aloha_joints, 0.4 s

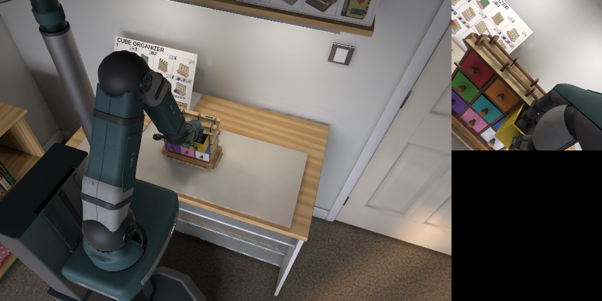R joints -88 25 134 -24 -3, 60 479 203, 4 13 -99, -2 99 13, 7, tips 16 36 123, 22 57 125, 3 58 124. Torso joints 758. Base. Camera 409 -250 1108, -19 62 -76, 94 33 3
[-1.544, 0.437, 2.338, -0.412, -0.058, 0.07, 0.016, 0.036, 0.123, 0.022, 0.057, 0.125, 0.003, 0.058, 0.124, 0.758, 0.000, 0.000, 0.000]

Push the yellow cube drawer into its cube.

[-1.544, 0.356, 2.380, -0.356, -0.051, 0.07, 0.016, 0.036, 0.123, 0.022, 0.058, 0.125, 0.003, 0.058, 0.124, 0.758, 0.000, 0.000, 0.000]
